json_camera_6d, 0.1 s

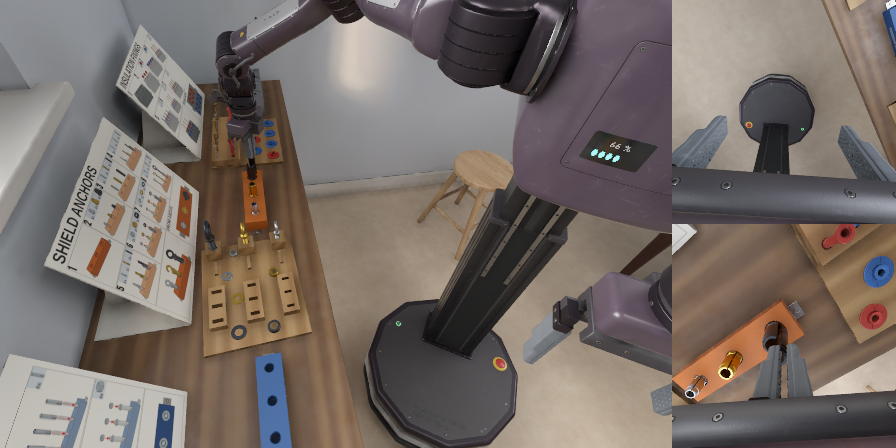R -241 -202 989, -5 66 75, 30 -70 64, 6. L 258 149 347, -5 66 75, -92 -32 23, 110. Base. Camera 730, 5 -66 -75
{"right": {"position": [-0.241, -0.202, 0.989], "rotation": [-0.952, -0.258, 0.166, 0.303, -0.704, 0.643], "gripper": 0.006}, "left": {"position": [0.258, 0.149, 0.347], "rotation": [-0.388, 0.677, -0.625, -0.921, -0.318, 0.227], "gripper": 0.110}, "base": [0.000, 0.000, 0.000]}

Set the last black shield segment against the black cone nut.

{"right": {"position": [-0.241, -0.202, 0.989], "rotation": [-0.952, -0.259, 0.166, 0.303, -0.703, 0.643], "gripper": 0.000}, "left": {"position": [0.258, 0.149, 0.347], "rotation": [-0.388, 0.676, -0.626, -0.921, -0.319, 0.226], "gripper": 0.110}, "base": [0.000, 0.000, 0.000]}
